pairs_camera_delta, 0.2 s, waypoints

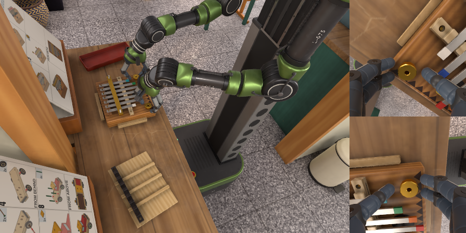R -173 -179 1032, -12 58 81, 92 -24 31, 38, tips 0 -28 145, 12 27 146, -12 26 146. L -108 -47 947, -11 58 81, -84 -50 24, 39, tips 0 29 145, 12 -27 146, -12 -27 146. Base. Camera 808, 12 -58 -81

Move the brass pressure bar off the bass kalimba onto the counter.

R: position x=+1 y=-1 z=-2 grip=-19 thumb thumb_x=+0 thumb_y=+13 thumb_z=-3 index index_x=+0 index_y=-10 index_z=-2 middle middle_x=+0 middle_y=-10 middle_z=-2 | L: position x=+1 y=-2 z=-4 grip=-19 thumb thumb_x=+0 thumb_y=-13 thumb_z=-3 index index_x=+0 index_y=+10 index_z=-2 middle middle_x=+0 middle_y=+10 middle_z=-2 | base forward=+0 left=+0 turn_left=+0.0
